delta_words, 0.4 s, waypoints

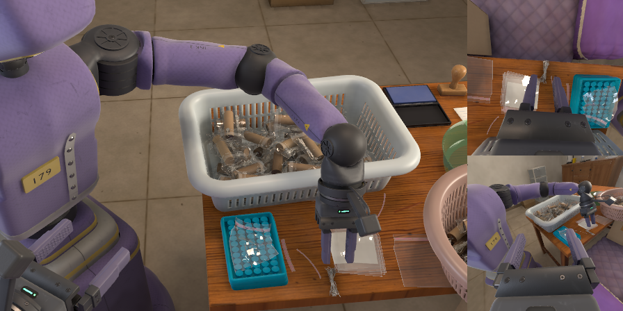R -156 440 318, 46 7 88, 88 4 -47, 68. L 162 642 447, 1 90 -44, -100 0 -4, 26. Camera 707, 0 69 72, 100 0 0

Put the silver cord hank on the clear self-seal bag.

R right 0 L down 49 near 4 cw 6
